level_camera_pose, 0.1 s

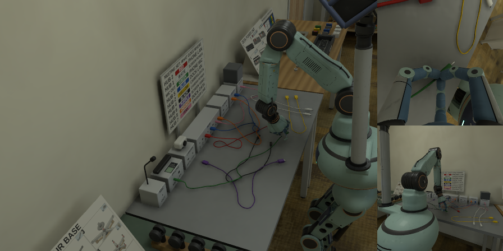R 371 1145 1584, 42 85 31, 87 -27 -42, 2, tips 0 -8 133, 7 4 129, -9 7 133. Base. Camera 1977, -5 55 83, 100 9 0
R593786646542585531587473458002t500500500i500500500m500500500 B500500500

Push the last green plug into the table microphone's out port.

R593785646542585531586473458000t500507495i497497498m508493493
